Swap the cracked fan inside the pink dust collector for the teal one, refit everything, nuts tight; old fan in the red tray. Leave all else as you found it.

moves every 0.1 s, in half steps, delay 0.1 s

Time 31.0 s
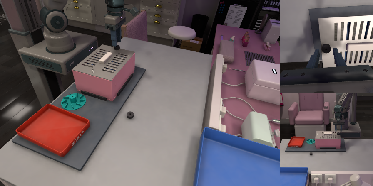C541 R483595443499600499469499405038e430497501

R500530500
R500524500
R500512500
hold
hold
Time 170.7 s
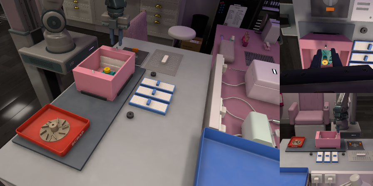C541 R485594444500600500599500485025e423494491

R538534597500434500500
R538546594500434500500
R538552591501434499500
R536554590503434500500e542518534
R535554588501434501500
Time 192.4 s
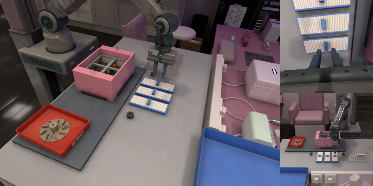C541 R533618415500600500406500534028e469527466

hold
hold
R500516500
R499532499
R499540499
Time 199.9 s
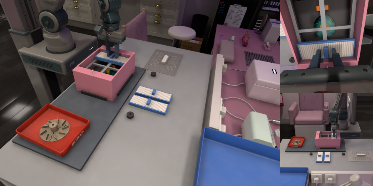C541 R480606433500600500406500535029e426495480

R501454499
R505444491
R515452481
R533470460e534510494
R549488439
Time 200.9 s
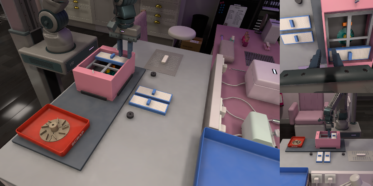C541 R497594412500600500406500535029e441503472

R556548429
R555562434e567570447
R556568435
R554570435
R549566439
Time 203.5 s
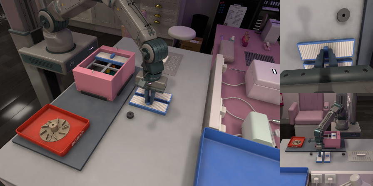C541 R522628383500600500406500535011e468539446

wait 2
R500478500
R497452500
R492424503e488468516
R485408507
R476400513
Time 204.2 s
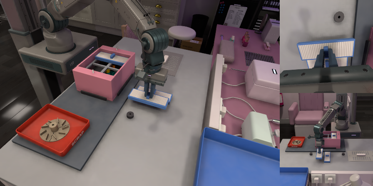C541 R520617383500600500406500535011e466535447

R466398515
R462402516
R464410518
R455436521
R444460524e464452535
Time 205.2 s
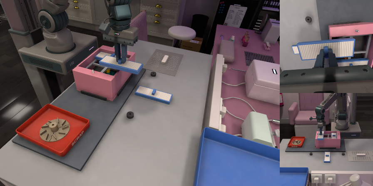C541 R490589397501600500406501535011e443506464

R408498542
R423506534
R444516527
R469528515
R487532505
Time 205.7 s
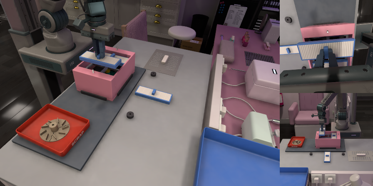C541 R470591406501600500406501535011e426496472

R497524500
hold
hold
hold
R500504500502500504500
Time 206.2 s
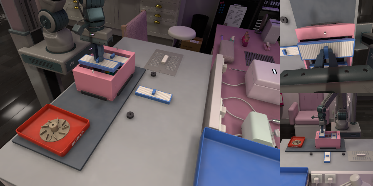C541 R470595406500600500406500535011e427497472

R500508503503500508500
R500512503
R501510501
R500508500
R503506497
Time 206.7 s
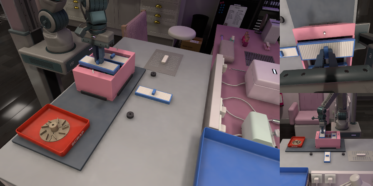C541 R470597406497600501406496535011e429498471

R501506499500500497500
R500506500498500496500
R499504501497500494500
R499504501
hold
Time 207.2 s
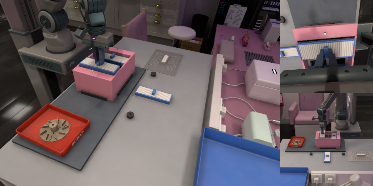C541 R470599406500600500406500535011e429498471

hold
hold
R500510497
R498522496e514506497
R497528494e518508495
R497524497
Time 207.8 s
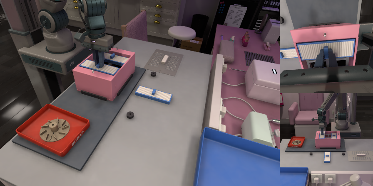C541 R470603405500600500406500535011e431499470

R499520499
R499514499
hold
R499502499
R499502499500500500500
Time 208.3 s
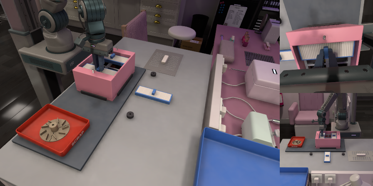C541 R469605405500600500406500535011e432499469

hold
R501502499500500500518
R500502497
hold
hold
hold
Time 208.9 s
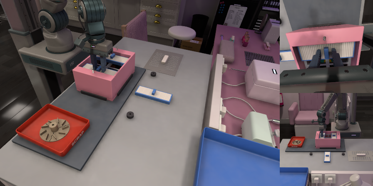C541 R469606405500600500406500535029e432499469

R501500501
hold
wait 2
R500478500
R500458500
R506446500
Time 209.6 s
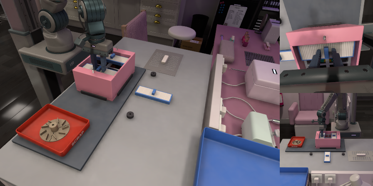C541 R469604405500600500406500535029e431499469

R517450500
R544466495
R568486493
R590498489
R600500488
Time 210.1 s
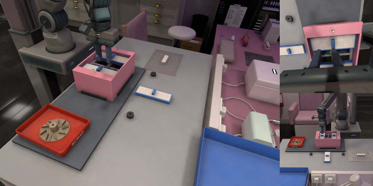C541 R477594404500600500406500535029e432499470

R600502488e570540484
R599510489
R590528489
R582548490
R576562490
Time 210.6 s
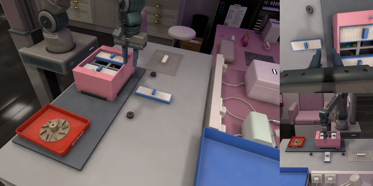C541 R505598401500600500406500535029e453512464

R576568493
R575570491
R569566491
R554552493
R537534496
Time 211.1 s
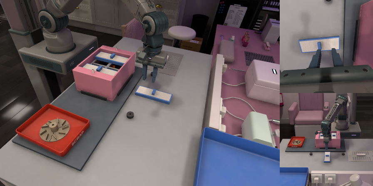C541 R522614399500600500406500535029e464525458

R518516498
R507504498
hold
hold
R500516500500498500500
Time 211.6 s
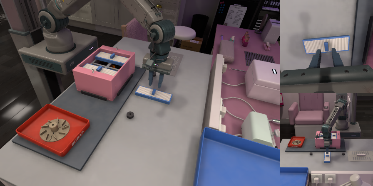C541 R527618399500600500406500535029e468531457

R500532500e511514503
R500540500
R500534500
R499528501
R499522501
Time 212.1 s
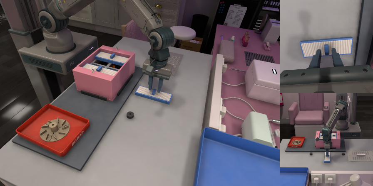C541 R528625399500600500406500534029e470533456

R500512500
hold
hold
R500500500500500500471
hold
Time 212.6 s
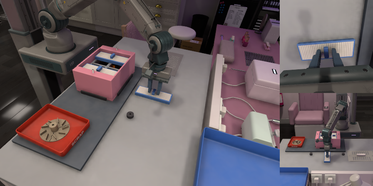C541 R527628399500600500406500534029e471534456

hold
hold
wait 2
R500478500
R497454503
R487424505
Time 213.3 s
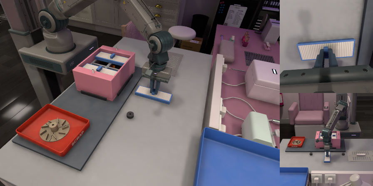C541 R527627399500600500406500534011e470534456

R475410509
R468400511
R464402515e461446529
R464404515
R464410515
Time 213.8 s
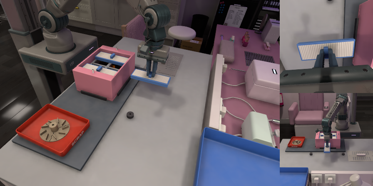C541 R521604401501600500406500534011e461521461

R455432515
R445458520
R429480529
R412492535
R400498538
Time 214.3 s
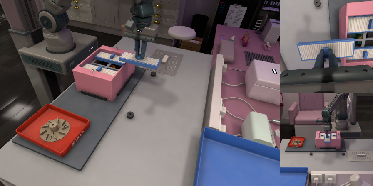C541 R508589406500600500406500534011e449508468

R399498539
R400498538
R406498535
R423506529
R445516523
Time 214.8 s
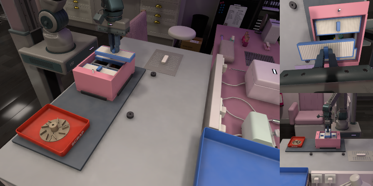C541 R482589416501600500406501534011e427496476

R469528512
R487532505
R497524500
R500510500
hold
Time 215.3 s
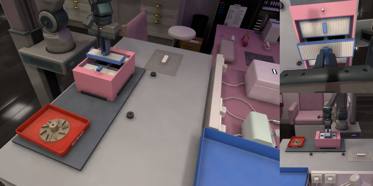C541 R474595419500600500406500534011e423495477

hold
R500504500502502504500e514504502
R500506500502502507500e523506502
R501510501
R500510500
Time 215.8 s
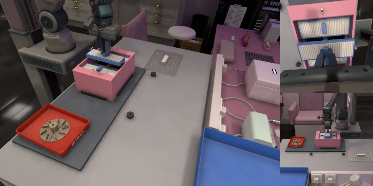C541 R474596419498600501406497535011e425495477

R500508500501500501500
R503506497
R504506498500500497500
R500506500498500496500
R499504501497500494500
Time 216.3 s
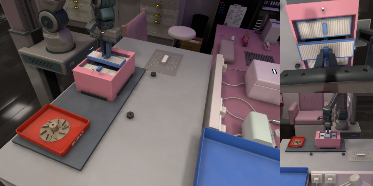C541 R475598419497600501406497535011e427496477

R499504501498500496500
hold
hold
hold
R499508499
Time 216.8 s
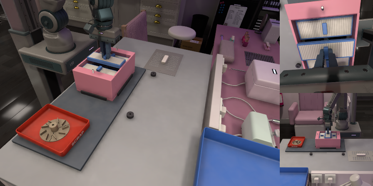C541 R475599419500600500406500535011e426496477

R499516499
R499520499
R499518499
hold
R500504500
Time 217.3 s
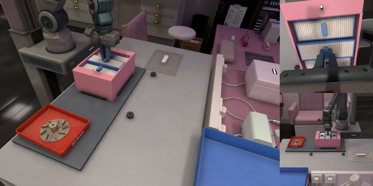C541 R474603419500600500406500535011e428496476

hold
hold
R500506500
R500510500
R500512500
R500510500
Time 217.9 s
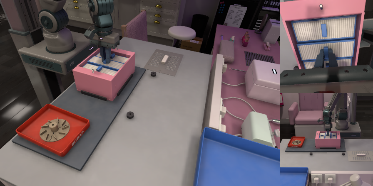C541 R474604419500600500406500535011e429497476

R500508500
hold
hold
R500500500500500500517
hold
hold
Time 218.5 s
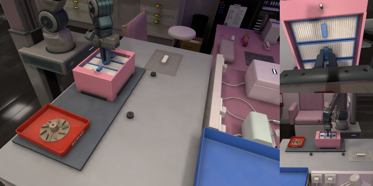C541 R474606419500600500406500535020e429497475

hold
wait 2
R500478500500500500512
R501454501
R507444507
R517450514
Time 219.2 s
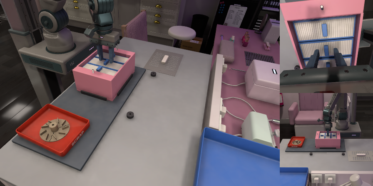C541 R475601419500600500406500535040e427496476

R542470532
R563488547
R579498559
R586500563
R588500567
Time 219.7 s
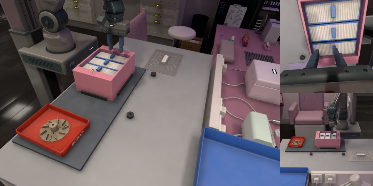C541 R487594428500600500406500535040e427496479

R589502569
R588508567e552520524
R586516566
R582532562
R579546559
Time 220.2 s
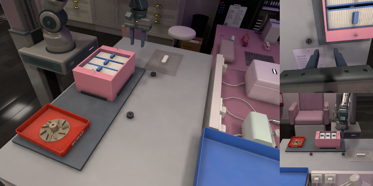C541 R510596445500600500406500535040e440501485

R578554558
R578554558
R578554558
R578554558
R576552556
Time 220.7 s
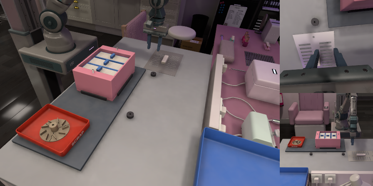C541 R530609461500600500406500535040e457511489

R571548553
R556538542e544548523
R540528530499498499500
R522514515
hold
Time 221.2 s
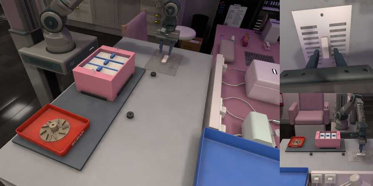C541 R546620473500600500406500535040e470524494

hold
hold
hold
hold
R499518499
R499534499
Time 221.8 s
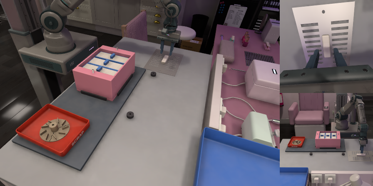C541 R547620474500600500406500534040e470524494

R500542500
R500536500
R500530500
R500524500
R500514500
